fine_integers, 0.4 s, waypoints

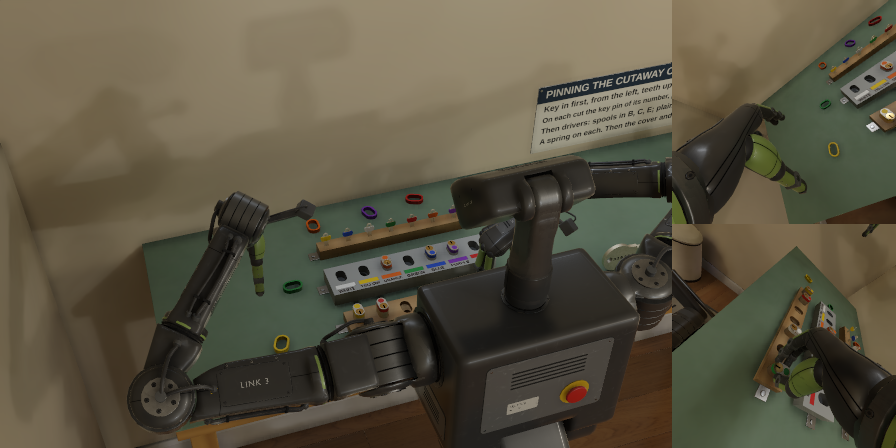R 368 -152 846, 0 0 -100, 0 100 0, 14, tips 15 33 124, 24 61 125, 6 62 125, -10 40 61, -21 39 55. L 351 349 1030, 0 0 -100, -100 0 0, 96, tips 15 12 123, 24 -105 124, 6 -106 125, -10 -40 66, -21 -39 59. Base. Camera -745 488 1998, 75 -20 -63, -29 -96 -4
36791,-15216,84648,53,-31394,32,1414,1512,3270,12379,2423,6129,12509,623,6241,12472,-957,4039,6058,-2090,3944,5507,35133,34855,103044,22200,-22191,8,9600,1505,1229,12299,2399,-10536,12436,593,-10616,12531,-983,-4001,6621,-2121,-3905,5946,0,0,0

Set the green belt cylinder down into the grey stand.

36904,-15171,86705,54,-31395,32,0,1705,4831,11907,2269,5277,12235,589,5486,12188,-956,4138,5716,-2083,3992,5332,35151,34837,103041,22189,-22185,-1,9600,1500,1195,12309,2404,-10542,12434,598,-10618,12530,-992,-3991,6568,-2068,-3887,5949,15,-1,-4
